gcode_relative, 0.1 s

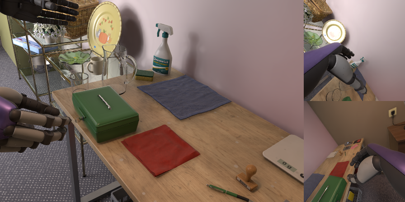R 721 -117 165, 81 30 -50, 34 -94 -2, 45, tips 27 39 218, 41 108 220, 11 111 220, -17 70 116, -37 68 104. L 757 433 357, 88 -45 -11, -42 -88 21, 168, tips 26 18 216, 37 -182 218, 7 -183 219, -22 -184 213, -49 -181 180. Camera 777 -761 610, 28 81 -51, 96 -28 8

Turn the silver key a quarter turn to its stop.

T1 G91 G1 X-2.6 Y19.4 Z-11.9 A-1.0 B0.6 C-1.0 S29.6
T1 M100 (thumb) -0.1 4.1 0.0
T1 M100 (index) 0.0 -2.4 0.1
T1 M100 (middle) 0.0 2.0 0.1
